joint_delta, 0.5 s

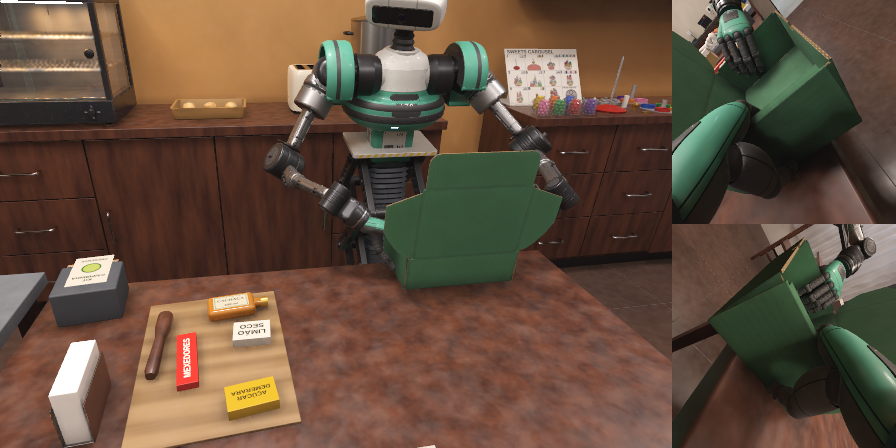R joints 25 32 -22 91 81 -65 -90, 521 -132 780, 39 22 -89, -9 97 20, 4, tips 17 38 123, 20 57 124, 4 57 125, -12 58 122, -28 61 109. L joints 44 35 -41 76 92 -72 -77, 515 130 771, 4 -17 -98, 3 98 -17, 15, tips 16 -36 122, 21 -66 125, 4 -66 125, -12 -68 121, -27 -80 109. Torso joints 239. Base. Camera 1396 -453 1331, -88 17 -44, 18 98 2

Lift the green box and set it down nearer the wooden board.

R496498505496511502486496t502530485i500488495m500494497r500495498l500498500 L500499500499500501499486t503474487i499516495m501510497r500505499l500503500 B500500500
